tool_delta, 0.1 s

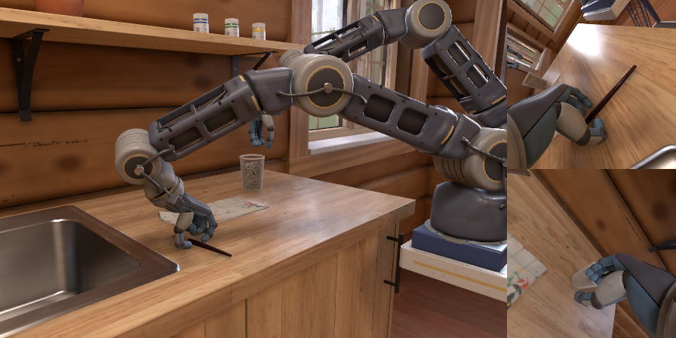R 22 139 1023, -1 100 0, -67 0 74, 32, tips 12 17 104, 18 62 105, 4 62 106, -10 62 102. L -111 294 700, 0 100 0, -67 0 -74, 16, tips 14 -19 91, 14 -59 91, 5 -37 62, -8 -34 55. Camera 292, 0 20 98, 100 0 0

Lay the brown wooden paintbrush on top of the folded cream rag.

R500500500500500500501t500500501i500501500m500500500r500500500 L500501500500500500493t500495500i500504501m500500500r500500500
